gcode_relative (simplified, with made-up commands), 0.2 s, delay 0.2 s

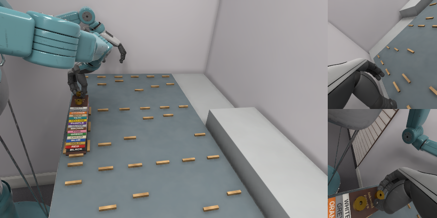R 336 169 85, 0 -1 -100, -60 80 -1, 18, tips 15 30 123, 23 64 125, 6 63 125. L 473 459 104, 0 0 -100, -100 0 0, 66, tips 15 -7 124, 21 -87 126, 4 -87 125. Base. Camera 413 -629 512, 26 81 -52, 97 -24 10

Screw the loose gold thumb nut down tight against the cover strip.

T1 G91 G1 X-0.5 Y-0.3 Z0.0 A-0.3 B-0.2 C-16.1 S3.2
T1 M100 (index) 0.3 -1.2 -0.2
T2 G91 G1 X0.0 Y0.0 Z0.0 A0.0 B0.0 C0.0 S65.4
